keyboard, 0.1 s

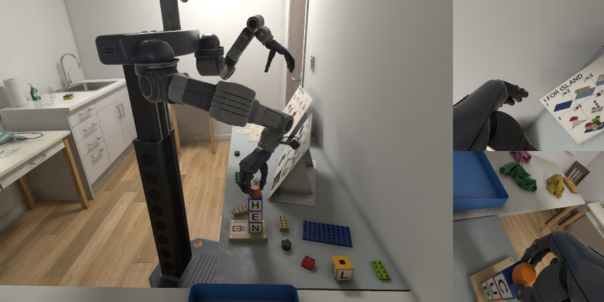R 67 499 756, 0 100 -1, -86 0 -51, 31, tips 15 23 124, 24 69 125, 7 70 125, -10 41 66, -21 39 59. L 237 206 1317, 0 100 0, -95 0 30, 96, tips 15 12 123, 21 -106 124, 4 -106 125, -13 -107 122, -28 -104 102. Base. Camera 688, -2 42 91, 100 6 0

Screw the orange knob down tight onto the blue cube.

R> x1 thumb 1 2 0 index 0 -2 0 middle 0 -2 0
